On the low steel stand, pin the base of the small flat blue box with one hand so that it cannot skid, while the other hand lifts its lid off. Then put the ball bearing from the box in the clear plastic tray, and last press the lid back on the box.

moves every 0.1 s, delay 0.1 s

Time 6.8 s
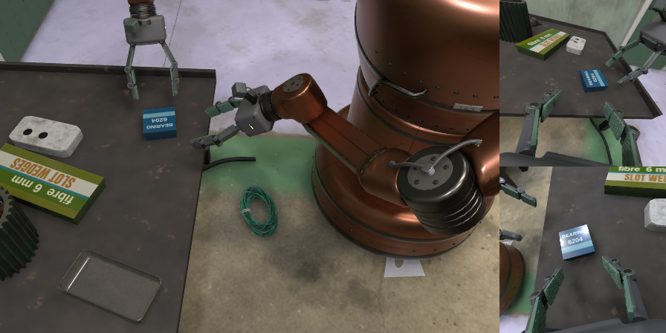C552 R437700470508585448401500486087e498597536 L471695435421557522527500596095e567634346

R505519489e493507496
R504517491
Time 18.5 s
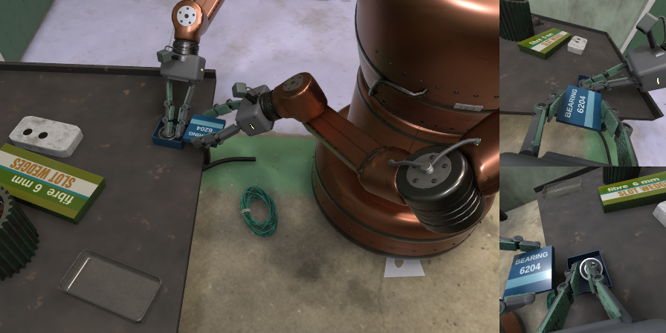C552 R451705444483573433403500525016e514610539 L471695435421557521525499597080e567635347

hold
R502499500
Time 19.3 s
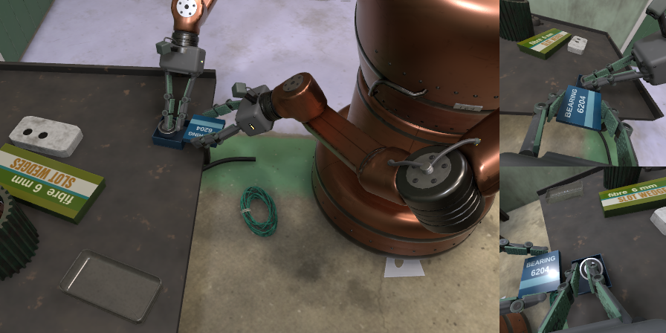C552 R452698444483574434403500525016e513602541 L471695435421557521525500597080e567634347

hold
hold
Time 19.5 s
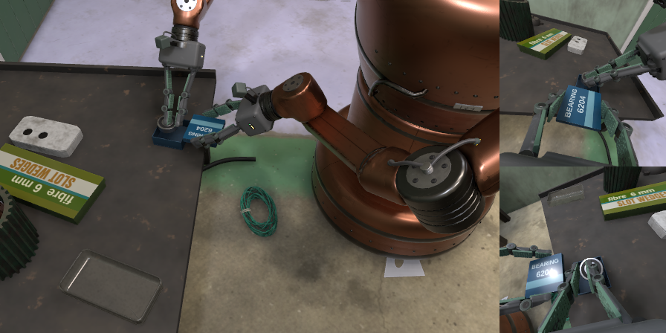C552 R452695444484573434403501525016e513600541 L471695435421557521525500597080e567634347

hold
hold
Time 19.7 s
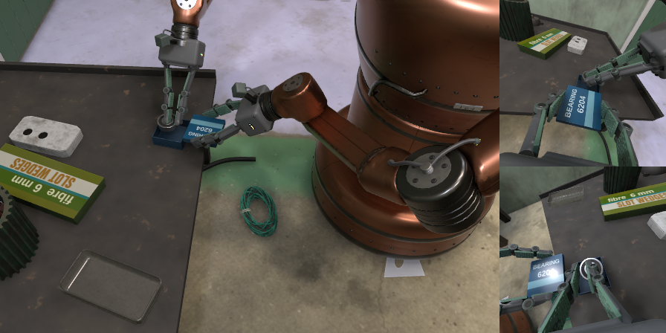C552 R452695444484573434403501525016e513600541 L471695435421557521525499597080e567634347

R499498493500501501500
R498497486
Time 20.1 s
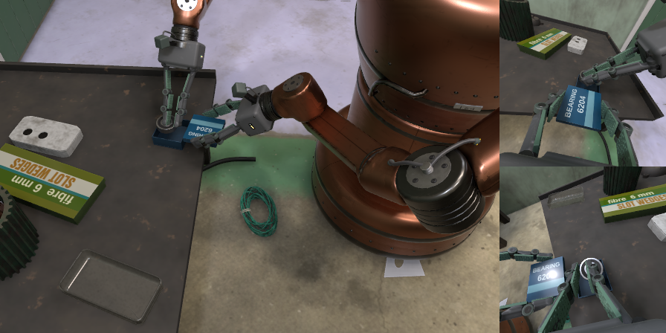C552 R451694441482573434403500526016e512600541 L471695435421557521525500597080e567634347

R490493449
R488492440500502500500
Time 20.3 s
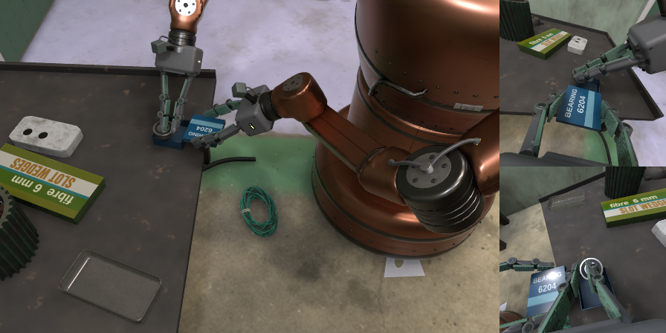C552 R449693432482573434404500526016e500596537 L471695435421557521525500597080e567634347

R488490434
R488490432500502500500
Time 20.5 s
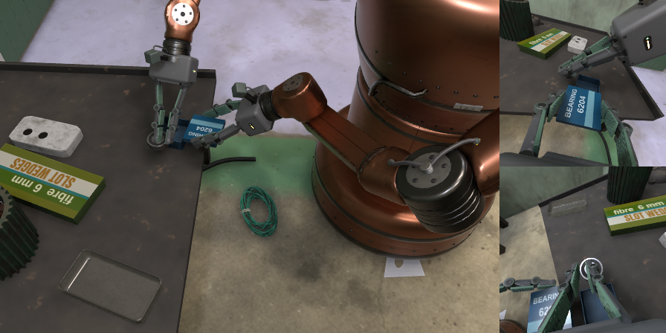C552 R448692424482573434404500527016e493594534 L471695435421557521525500597080e567634347

R488492431500502500500e416462424
R488493431500503500500e427469418
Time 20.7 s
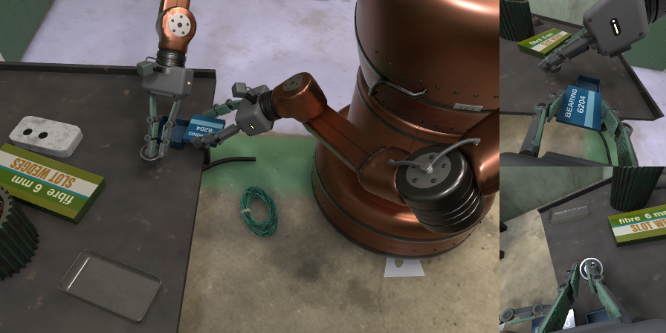C552 R445691410481573435404501528016e470584517 L471695435421557521525500597080e567634347

R488496430e438476415
R488497433500502501500e449480415
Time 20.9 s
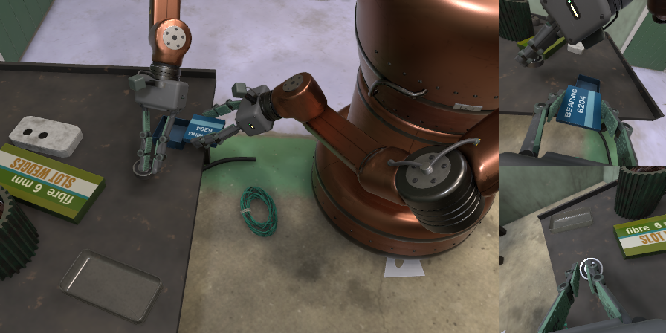C552 R443690399480573435405501530016e459580504 L471695435421557521525500597080e567634347

R489498446500502501500e462481424
R492498461e476487445
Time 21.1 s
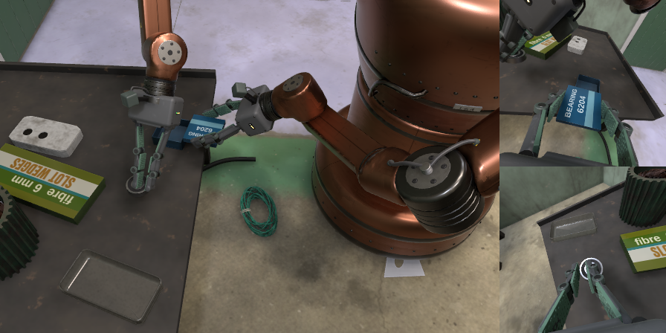C552 R441690388480573435405501531016e451577490 L471695435421557521525499597080e567635347

R494498474e486493465
R494499478e491503480
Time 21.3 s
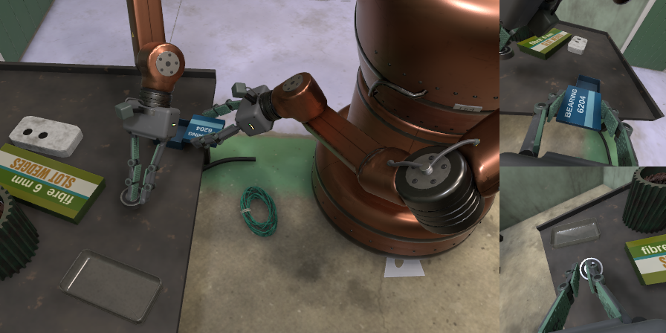C552 R440690383479573435405500531016e449575483 L471695435421557521525500597080e567635347

R494500478500501500500e494512491
R495499477
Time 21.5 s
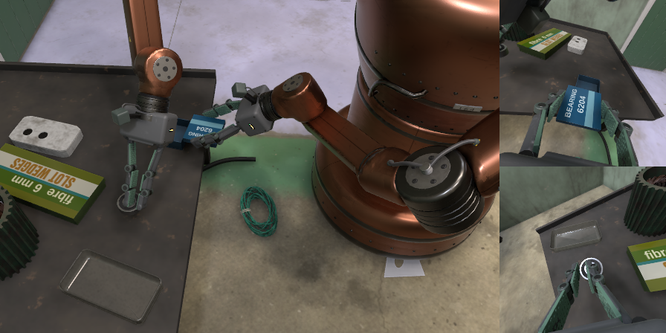C552 R439690379479573435405500532016e448576481 L471695435421557521525500597080e567635347

R495500472500501501500
R494502465500501501500e493534494
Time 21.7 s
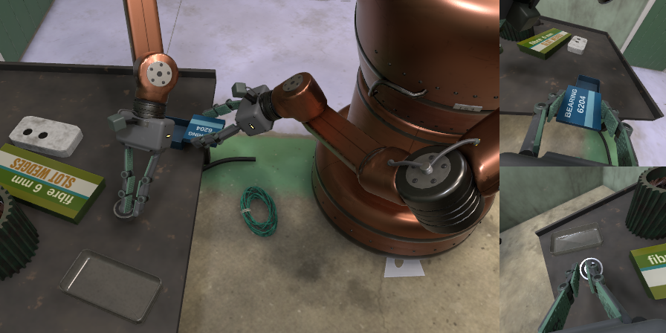C552 R438690376478573435405500532016e447580480 L471695435421557521525500597080e567635347

R493503458e494540491
R492504451500502500500e494550486
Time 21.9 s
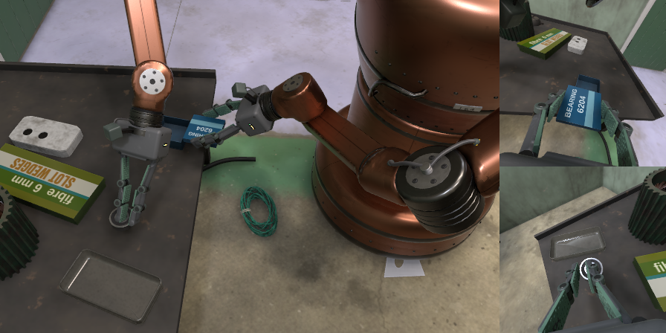C552 R437691369478573436406500533016e446586479 L471695435421557521525499597080e567635347

R490505443e493551476 Le502502501
R491505441500502500500
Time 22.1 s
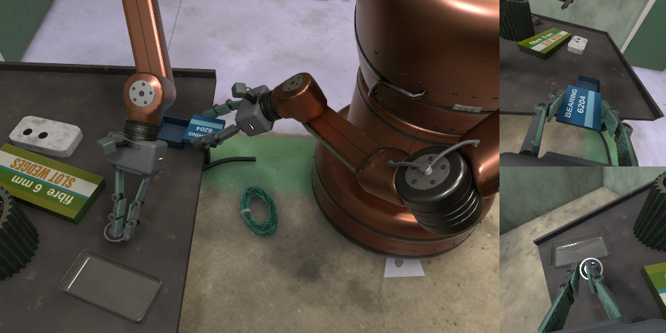C552 R435692360477573436406500534016e445594476 L471695435421557521525500597080e567634347

R492505444
R494503455
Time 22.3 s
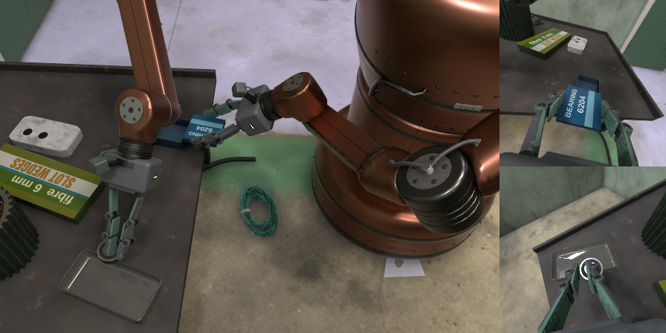C552 R433693350477573436406500535016e443601470 L471695435421557521525499597080e567635347

R495501467500501501500
R497500481
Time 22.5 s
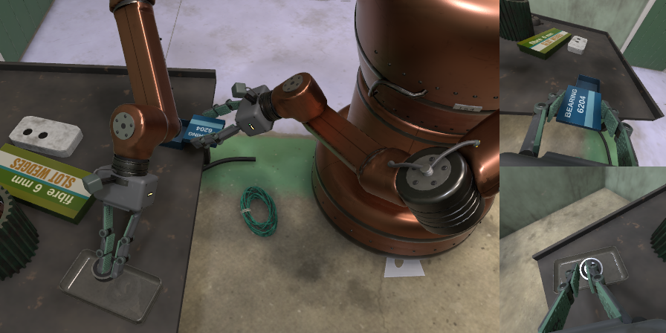C552 R432694344476573436406500535016e443605465 L471695435421557521525500597080e567635347

hold
hold
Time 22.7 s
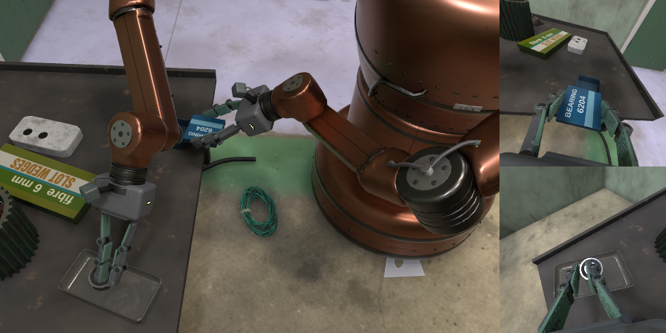C552 R432694342476573437406500535016e442606464 L471695435421557521525499597080e567635347

hold
R500499500
hold
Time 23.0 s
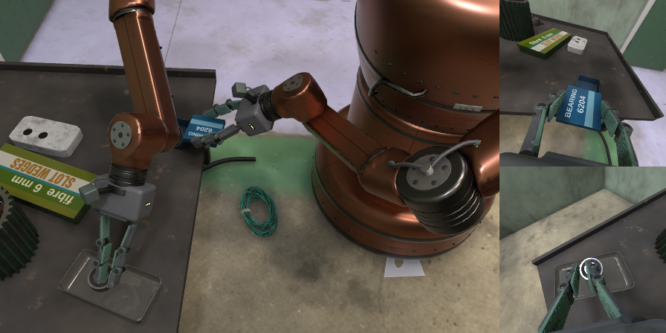C552 R432694342476573436407500536016e442607464 L471695435421557521525499597080e567635347

R501500500
R501505500
R501512501
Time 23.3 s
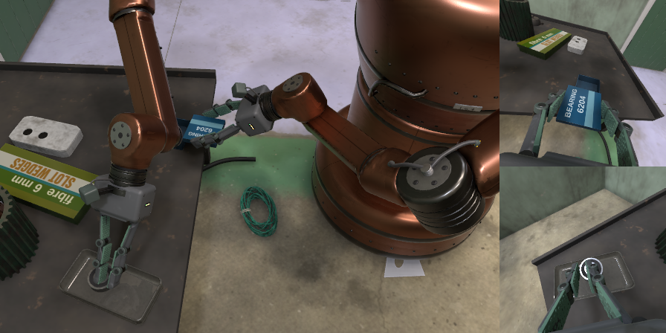C552 R432694342476573436407500536016e443607463 L471695435421557521525499597080e567635347

R502519502
R502521502
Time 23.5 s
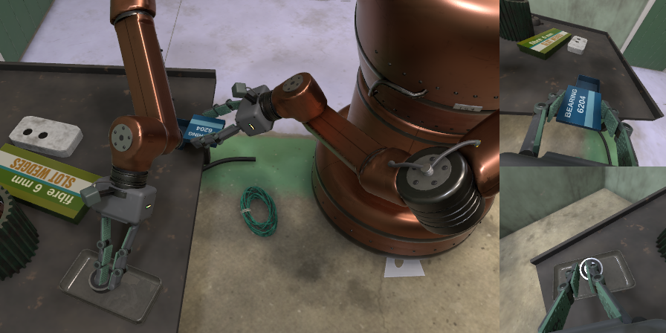C552 R432696342476573437407500536016e443608463 L471695435421557521525499597080e567635347

R502520502
R502516501
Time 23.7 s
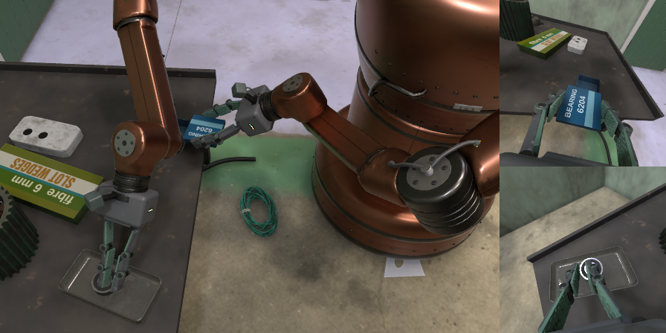C552 R432701342476573436407500535016e444613463 L471695435421557521525499597080e567635347

R501513501
R501509500
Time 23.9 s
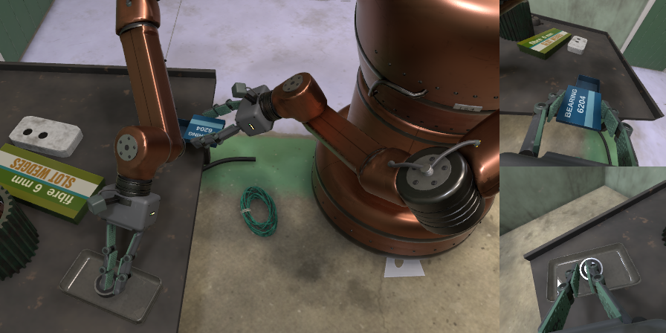C552 R432703342476573436407500536016e444614463 L471695435421557521525499597080e567635347

R501505500
R500502501
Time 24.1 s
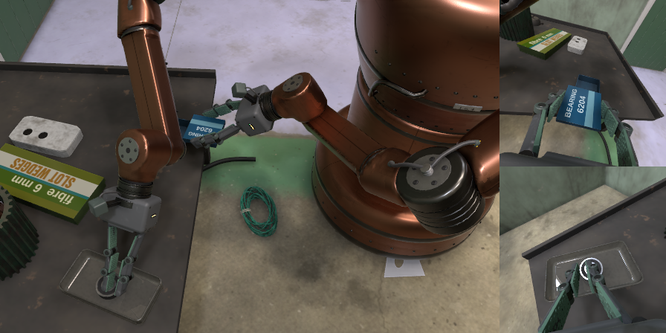C552 R433705342476573436407500536016e444616463 L471695435421557521525499597080e567635347

hold
hold
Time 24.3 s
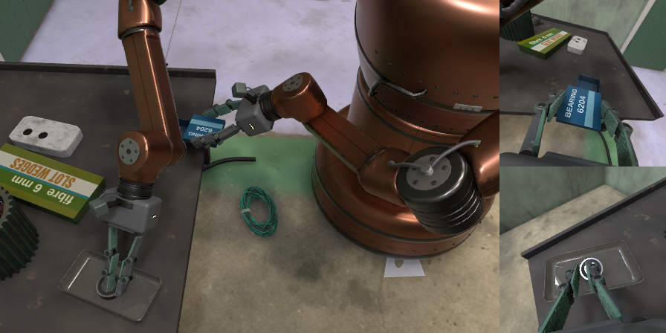C552 R433705343476573436407500536016e445616463 L471695435421557521525499597080e567635347

hold
R500500500
R500501500
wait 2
R501502500500500500510
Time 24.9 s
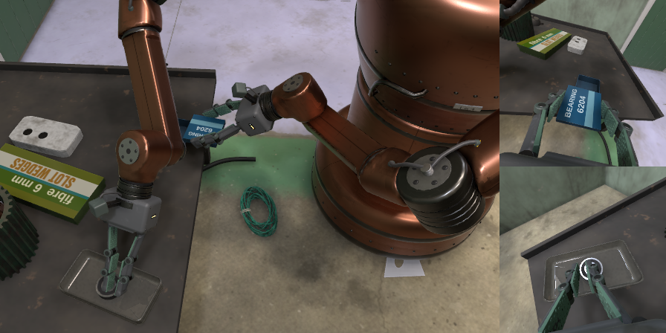C552 R432705342476573436407500535016e445616463 L471695435421557521525499597080e567635347

R501502500500500500507
hold
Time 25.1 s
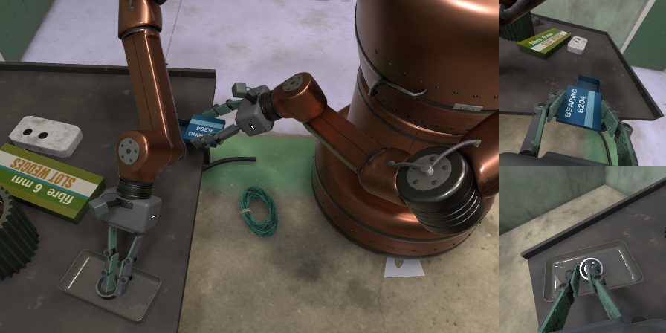C552 R433705342476573436406500535019e445616463 L471695435421557521525499597080e567635347

hold
R500501500
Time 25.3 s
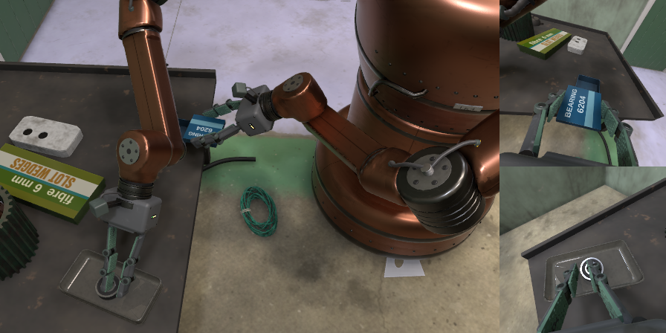C552 R433705342476573436406500535023e445617463 L471695435421557521525499597080e567635347

R500494500
R500486501 L499499500
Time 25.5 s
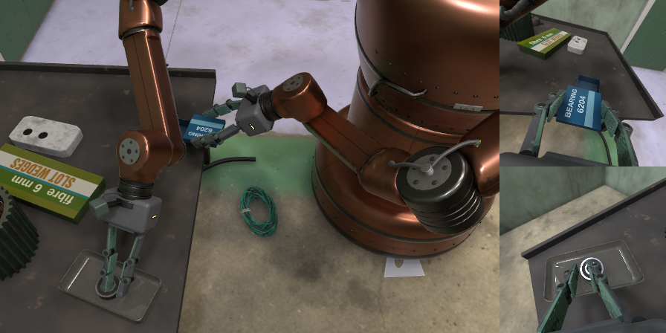C552 R433705342476573436407500536023e445617463 L471695435421557521525499597080e567635347

R501474502 L495499502501500501500
R502465505500500500527 L489499504502500502500
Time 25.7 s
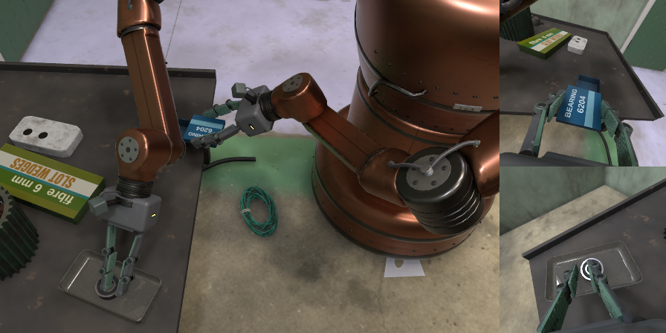C552 R432702343476573436407500536023e444613464 L471695435421557521525499597080e567635347

R506461514 L478499508504500502500
R510460525 L469498512506500503500
